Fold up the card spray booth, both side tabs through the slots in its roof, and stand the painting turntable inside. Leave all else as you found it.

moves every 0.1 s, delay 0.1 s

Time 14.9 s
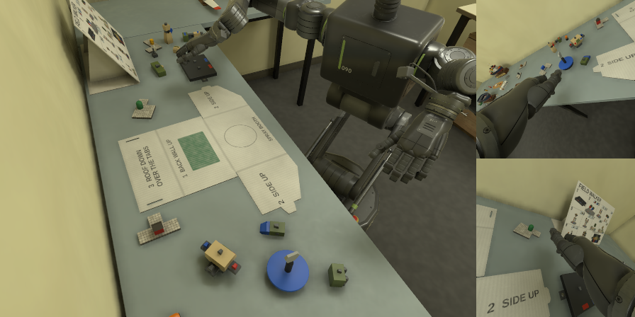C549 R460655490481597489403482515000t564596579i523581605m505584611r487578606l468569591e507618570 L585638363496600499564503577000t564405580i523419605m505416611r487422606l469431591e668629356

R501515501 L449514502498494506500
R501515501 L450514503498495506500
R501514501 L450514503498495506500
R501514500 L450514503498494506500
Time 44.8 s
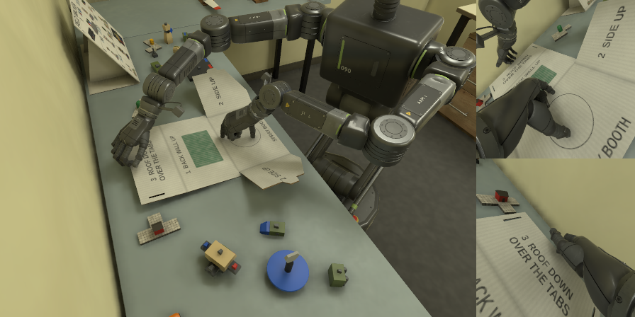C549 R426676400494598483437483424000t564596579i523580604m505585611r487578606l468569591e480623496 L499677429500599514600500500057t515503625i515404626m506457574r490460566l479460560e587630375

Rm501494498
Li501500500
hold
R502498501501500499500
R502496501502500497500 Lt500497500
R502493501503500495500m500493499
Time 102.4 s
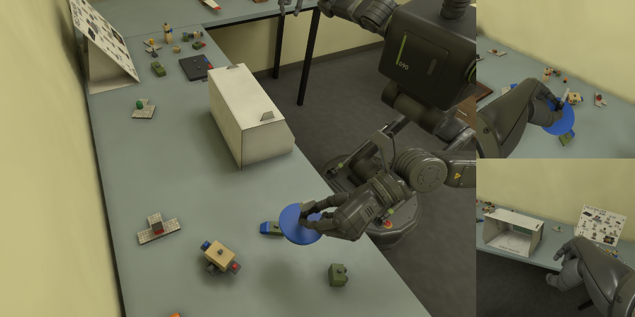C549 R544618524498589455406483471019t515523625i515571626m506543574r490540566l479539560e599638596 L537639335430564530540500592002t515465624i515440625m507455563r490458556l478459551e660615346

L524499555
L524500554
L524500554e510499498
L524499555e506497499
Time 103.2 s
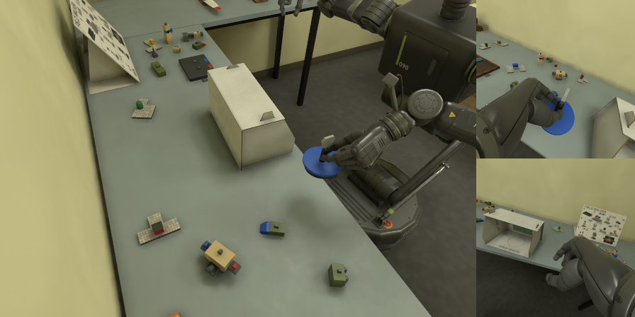C549 R544618525498589455406483471019t515523625i515571626m506543574r490540566l479539560e599638596 L555639379430564530540500592002t515465624i515440625m507455563r490457556l478459551e665615344

L514500556e472497507
L506500558e460497512
L497501558e449496519
L489501556e444496525
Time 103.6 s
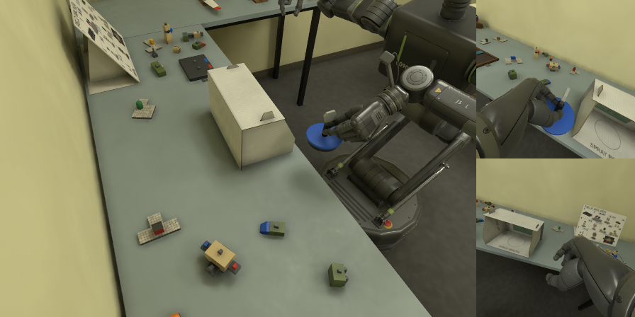C549 R544618525498589455406483471019t515523625i515571626m506543574r490540566l479539560e599637596 L558639402430564530540500592002t515465624i515440625m507455563r490457556l478459551e650614349

L484502555e443497530
L481501553e445498535
L480503551e450498538
L480509547e456503538
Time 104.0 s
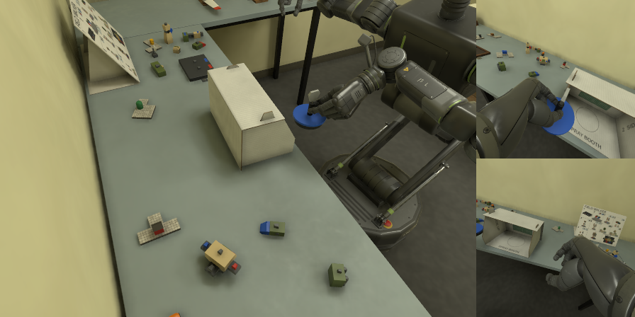C549 R544618525498589455406483471019t515523625i515571626m506543574r490540566l479539560e599638596 L550640423430565530540500592002t515465624i515440625m507455563r490457556l478459551e628613362

L480515542e462508538
L481522536e469513533
L483526528e477519528
L484530522e483531524
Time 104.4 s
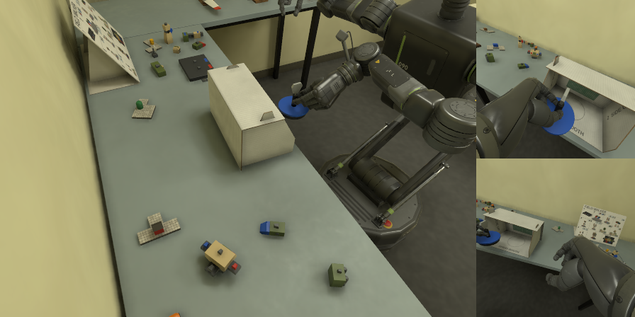C549 R544618525498589455406483471019t515523625i515571626m506543574r490540566l479539560e599638596 L542649438430565530540500592002t515465624i515440625m507455563r490457556l478459551e615618375

L485531519e487536522
L488529516e491537519
L491522512e494529516
L494514507
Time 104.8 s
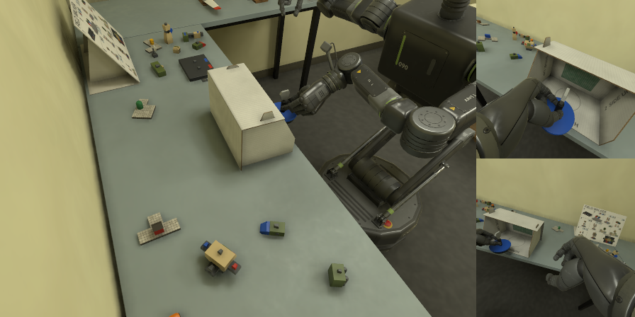C549 R544618525498589455406483471019t515523625i515571626m506543574r490540566l479539560e599638596 L536660445430565531540500592002t515465624i515440625m507455563r490457556l478459551e611631382

L498505503
hold
hold
L494500497
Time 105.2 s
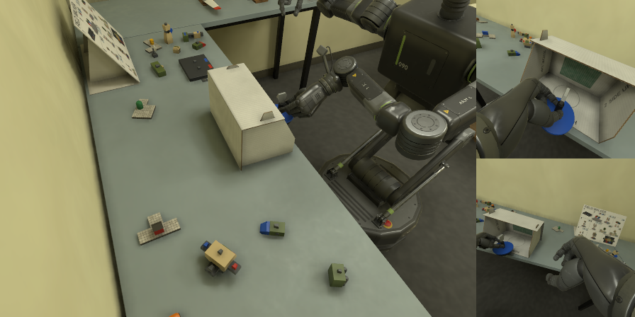C549 R544618525498589455406483471019t515523625i515571626m506543574r490540566l479539560e599637596 L535662446430564531540500592002t515465624i515440625m507455563r490457556l478459551e611633383

L485501494
L475503490
L468504488e497498505
L465504487e496497507
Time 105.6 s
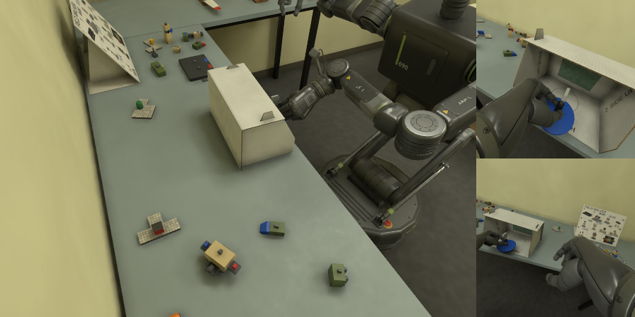C549 R544618525498589455406483471019t515523625i515571626m506543574r490540566l479539560e599638596 L526664443430565531540500592002t515465624i515440625m507455563r490457556l478459551e611633384

L464504487e495498509
L466505487e494500511
L469505488e494501511
L478506492e495502510
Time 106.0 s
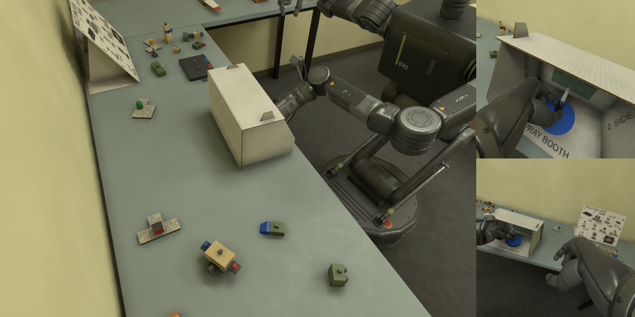C549 R544618525498589455406483471019t515523625i515571626m506543574r490540566l479539560e599637596 L512666438430565531540500592002t515465624i515440625m507455563r490457556l478459551e609633388

L487507495
L496506498
L500504499e501509503
hold
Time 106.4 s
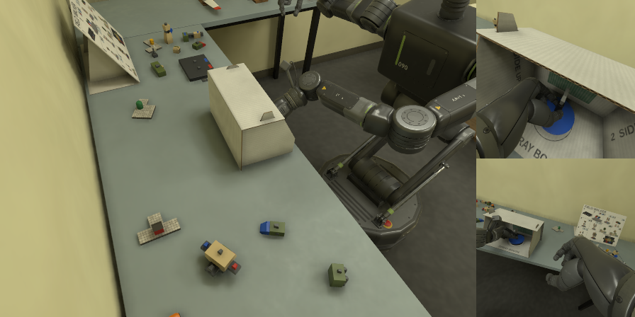C549 R544618525498589455406483471019t515523625i515571626m506543574r490540566l479539560e599637596 L508669437430564531540500591002t515465624i516440625m507455563r490457556l478459551e608635390

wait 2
Lt500487496i502513495
Lt500496499i501505499
Lt500501500i500499500
Lt500501500
Lt500502500i500498500
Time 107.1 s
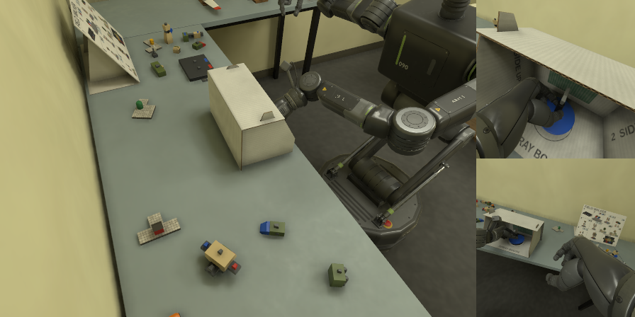C549 R544618525498589455406483471019t515523625i515571626m506543574r490540566l479539560e599637596 L508669437430564531540500591005t516466625i516439626m507455563r490457556l478459551e608636390

Lt500502500i500498500
L501499500t500506500i499494500m500500502r500501501l500501501
Lt499509500i499492500r500503503l501502503
Li500494500m500501507r500502506l500502505
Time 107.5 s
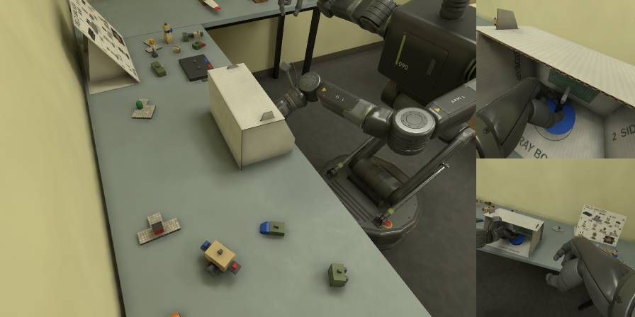C549 R544618525498589455406483471019t515523625i515571626m506543574r490540566l479539560e599637596 L508669437430564531540500592011t516471625i515434626m507455564r490458557l478459551e608636390

Lt500504500i500497500m500503506r500501504
Lm500501508r500500503
Lm500501504r500500502l501500502
Lr500500502
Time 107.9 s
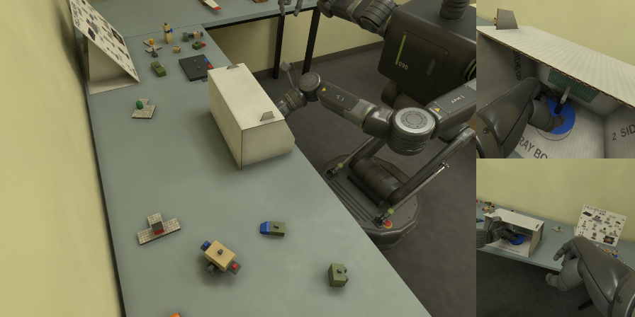C549 R544618525498589455406483471019t515523625i515571626m506543574r490540566l479539560e599637596 L508669437430564531540500592018t515476625i515430626m507457572r490460562l478461556e608636390

L505498497m499499502r500500502l501500502
L511497495r500500502l500500502
L518496493r500500502
L523495492r500500502
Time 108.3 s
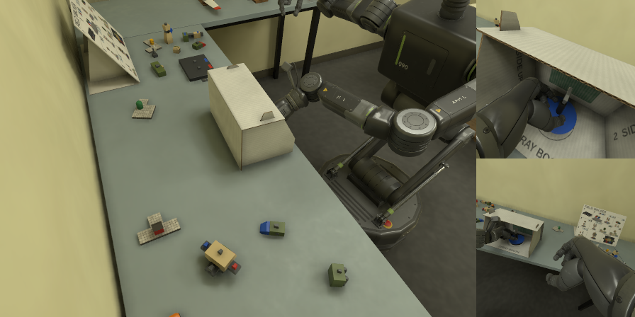C549 R544618525498589455406483471019t515523625i515571626m506543574r490540566l479539560e599637596 L511669436430564531540500592018t515476625i515430626m506456574r490460564l479461558e610636387

L530491495l500500501
L536487499e510495482
L541483505e508493484
L544481508e507492487
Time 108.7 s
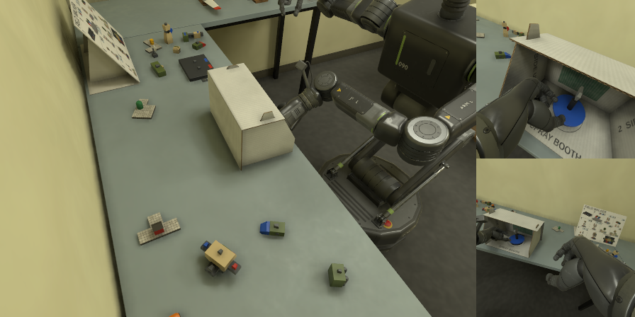C549 R544618524498589455406483471019t515523625i515571626m506543574r490540566l479539560e599637596 L523665434430564531540500592019t515476625i515429626m506456574r490460566l478461560e614635379

L544479508e505493490
L544476507e505491491
L543473503e505489490
L541467499e505485490
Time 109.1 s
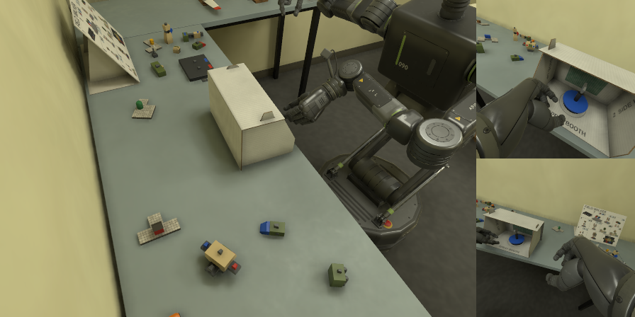C549 R544618525498589455406483471019t515523625i515571626m506543574r490540566l479539560e599637596 L541657438430564531540500592019t515476625i515429626m506456574r490460566l478461560e617632375

L539464495e506483489
L535463493e506482489
L529468492e506484491
L522476494e504488494
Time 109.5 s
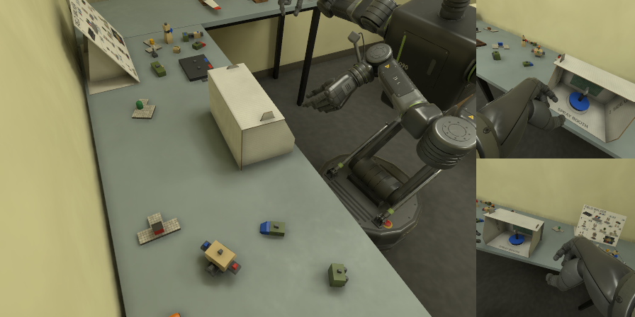C549 R544618525498589455406483471019t515523625i515571626m506543574r490540566l479539560e599638596 L555643436430564531540500592019t515476625i515429626m506456574r490460566l478461560e620625370

L512486497e502492497
hold
hold
hold
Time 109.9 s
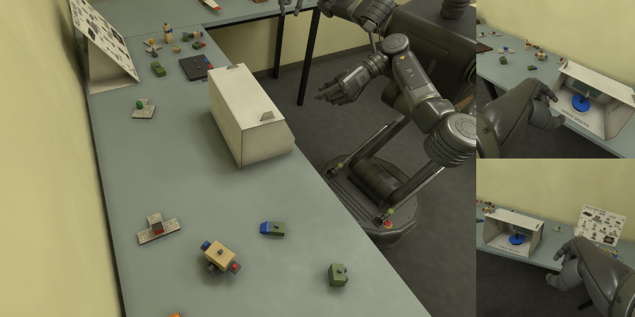C549 R544618525498589455406483471019t515523625i515571626m506543574r490540566l479539560e599637596 L559639435430564531540500592019t515476625i515429626m506456574r490460566l478461560e621623369

L501499499
hold
hold
hold
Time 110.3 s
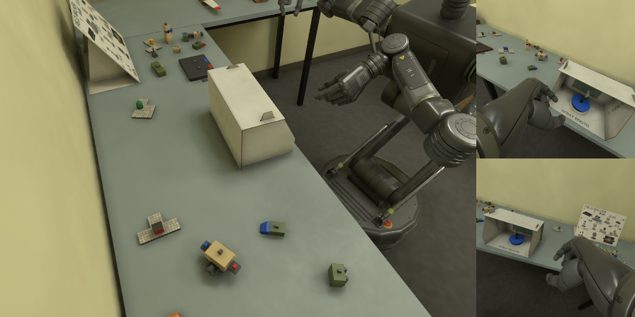C549 R544618525498589455406483471019t515523625i515571626m506543574r490540566l479539560e599637596 L559639435430564531540500592019t515476625i515429626m506456574r490460566l478461560e621623369

hold
hold
hold
hold
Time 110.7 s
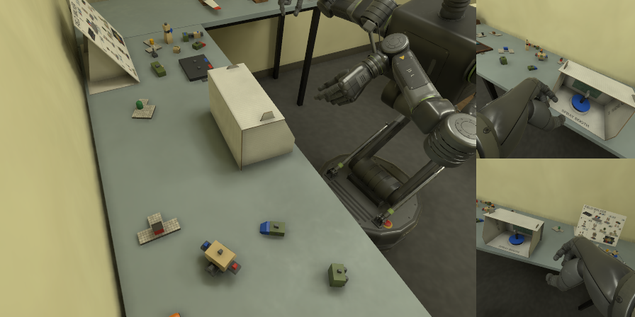C549 R544618525498589455406483471019t515523625i515571626m506543574r490540566l479539560e599637596 L559639435430564531540500592019t515476625i515429626m506456574r490460566l478461560e621623369

done
